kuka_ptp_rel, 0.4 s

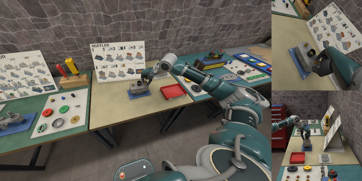R joints 59 65 -56 108 73 -62 10, 549 -222 107, 1 0 -100, 87 50 1, 11, tips 15 30 124, 14 69 126, 7 43 73, -10 40 66, -21 39 58. Torso joints 688. Base. Head -16 49. Camera 129 -28 546, 63 -18 -75, -28 -96 0

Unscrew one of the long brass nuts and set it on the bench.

PTP_REL {A1 2.04, A2 -2.16, A3 -1.47, A4 -5.24, A5 -0.36, A6 0.06, A7 -0.21}
GRIP(8.1)
SET_middle({middle_x 0.0, middle_y -0.1, middle_z 1.0})
SET_torso({t1 1.2})
